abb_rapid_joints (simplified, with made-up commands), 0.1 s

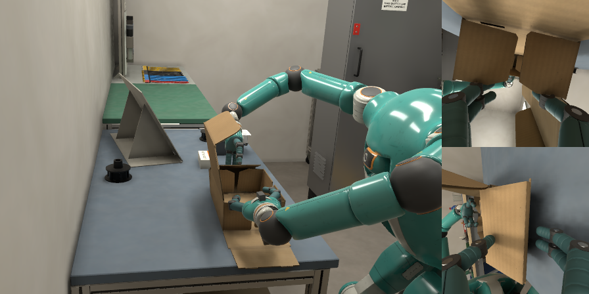R joints 104 85 -91 97 -23 51 -95, 518 -174 66, -1 81 -58, 11 -58 -81, 66, tips 0 -42 142, 12 41 143, -12 41 143. L joints 105 78 -104 101 25 45 -32, 511 91 92, 7 -99 -15, 99 9 -13, 60, tips 0 37 144, 12 -42 147, -12 -40 146. Torso joints 372. Base. Camera 696 1137 566, -9 -95 -31, -100 8 5
T_ROB_R: MoveAbsJ [103.7,84.6,-91.0,97.0,-22.8,50.6,-95.2], v10, fine, tool0;
T_ROB_R: g_MoveTo 65.7;
T_ROB_R: Set_thumb [0.0,-41.8,141.9];
T_ROB_R: Set_index [11.5,41.1,142.9];
T_ROB_R: Set_middle [-11.5,41.0,143.0];
T_ROB_L: MoveAbsJ [105.3,78.0,-104.1,101.3,25.1,44.8,-32.3], v10, fine, tool0;
T_ROB_L: g_MoveTo 60.1;
T_ROB_L: Set_thumb [0.0,36.6,144.1];
T_ROB_L: Set_index [11.5,-41.5,146.6];
T_ROB_L: Set_middle [-11.5,-39.8,145.9];
Set_torso [371.7];
Set_base [0.0,0.0,0.0];

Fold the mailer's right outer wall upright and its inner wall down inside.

T_ROB_R: MoveAbsJ [110.1,84.7,-95.4,102.2,-27.6,44.7,-90.0], v300, fine, tool0;
T_ROB_R: g_MoveTo 65.4;
T_ROB_R: Set_thumb [0.0,-42.4,141.3];
T_ROB_R: Set_index [11.5,41.4,143.5];
T_ROB_R: Set_middle [-11.5,40.9,143.1];
T_ROB_L: MoveAbsJ [104.2,77.3,-104.2,100.3,25.2,45.2,-32.3], v80, fine, tool0;
T_ROB_L: g_MoveTo 62.6;
T_ROB_L: Set_thumb [0.0,40.4,144.5];
T_ROB_L: Set_index [11.5,-40.3,146.7];
T_ROB_L: Set_middle [-11.5,-39.9,145.9];
